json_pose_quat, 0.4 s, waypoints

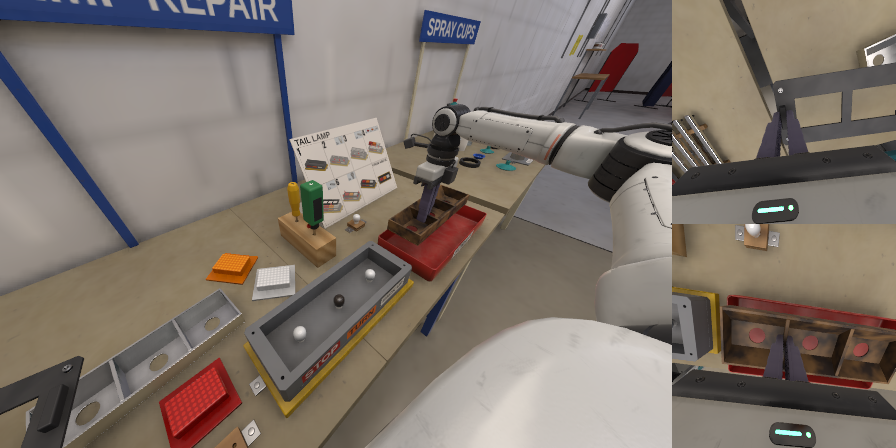R 435 -561 96, 0 1 -100, 15 -99 -1, 5. L 402 508 165, 0 0 -100, -5 -100 0, 11. Base. Camera 142 -50 474, 65 -45 -61, -57 -82 0
{"right": {"position": [0.435, -0.561, 0.096], "rotation": [0.004, -0.997, -0.075, 0.000], "gripper": 0.005}, "left": {"position": [0.402, 0.508, 0.165], "rotation": [0.001, 1.000, -0.023, -0.001], "gripper": 0.011}, "base": [0.000, 0.000, 0.000]}

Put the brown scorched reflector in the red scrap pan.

{"right": {"position": [0.438, -0.571, 0.087], "rotation": [-0.001, -0.997, -0.075, -0.002], "gripper": 0.000}, "left": {"position": [0.401, 0.508, 0.165], "rotation": [0.004, 1.000, -0.023, -0.001], "gripper": 0.000}}
